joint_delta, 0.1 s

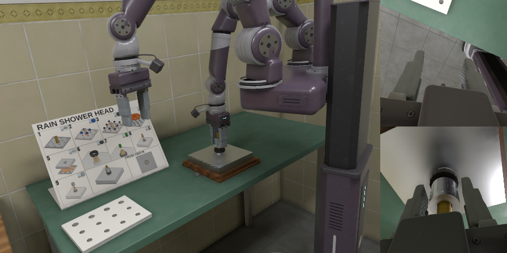R joints -51 39 40 89 -1 11 166, 283 87 93, 1 0 -100, -91 41 0, 48. L joints 57 11 27 100 1 42 -58, 261 492 311, 0 -1 -100, -1 -100 1, 52. Torso joints 853. Base. Camera -315 974 510, 61 -73 -31, -79 -61 -10

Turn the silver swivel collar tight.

R501499498501513503225500 B500500500
